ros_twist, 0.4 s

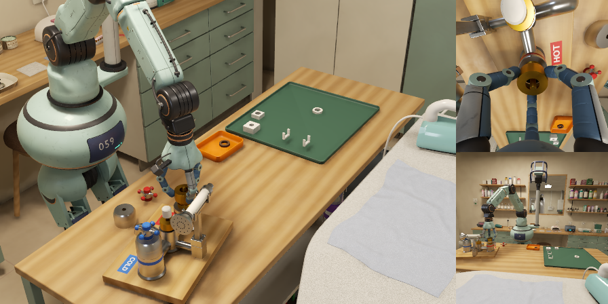R 535 -158 127, 0 0 -100, -88 47 0, 42, tips 0 -29 146, 26 15 147, -25 14 146. Base. Camera 1333 -1040 996, -51 67 -54, 81 59 -2

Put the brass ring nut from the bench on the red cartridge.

twist: {linear: {x: -0.001, y: 0.001, z: -0.005}, angular: {x: 0.00, y: 0.00, z: 0.00}}
gripper: {position: 0.028}
thumb: {thumb_x: 0.000, thumb_y: 0.000, thumb_z: 0.000}
index: {index_x: 0.000, index_y: 0.000, index_z: 0.000}
middle: {middle_x: 0.000, middle_y: 0.000, middle_z: 0.000}
cmd_vel: {linear: {x: 0.000, y: 0.000}, angular: {z: 0.000}}
